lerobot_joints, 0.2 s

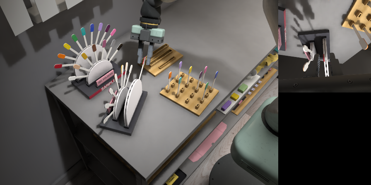R joints -9 28 4 91 31 71 64, 522 219 148, -23 47 -85, -90 -44 0, 22. Torso joints 416. Camera 21 716 793, 48 -44 -76, -71 -70 -4
{"j1.pos": -8.9, "j2.pos": 28.4, "j3.pos": 4.2, "j4.pos": 91.2, "j5.pos": 30.6, "j6.pos": 71.4, "j7.pos": 63.7, "grip.pos": 20, "t1.pos": 415.5}

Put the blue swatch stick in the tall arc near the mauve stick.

{"j1.pos": -8.7, "j2.pos": 28.2, "j3.pos": 4.1, "j4.pos": 90.6, "j5.pos": 30.5, "j6.pos": 72.2, "j7.pos": 63.8, "grip.pos": 20, "t1.pos": 415.6}
